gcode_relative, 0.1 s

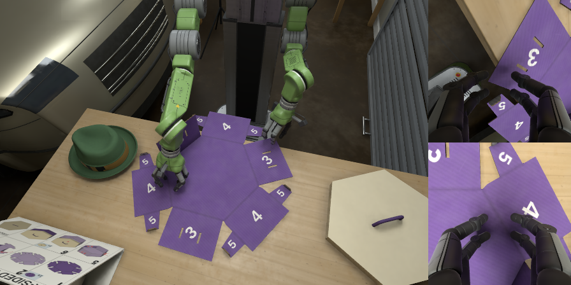R 726 -128 25, 32 -9 -94, 0 -100 10, 38, tips 19 -27 147, 18 27 147, -18 27 146, -18 -25 146. L 440 199 32, 25 -15 -96, 83 -48 29, 38, tips 18 27 147, 18 -27 147, -18 -27 147, -18 28 147. Base. Camera 1042 181 868, -52 -20 -83, -27 96 -6

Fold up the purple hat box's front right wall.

T1 G91 G1 X0.0 Y0.0 Z0.0 A0.0 B0.0 C0.0 S38.1
T1 M100 (ring) 0.0 -1.0 0.8
T2 G91 G1 X-0.6 Y-0.5 Z-9.8 A-0.6 B-1.2 C-0.4 S38.3
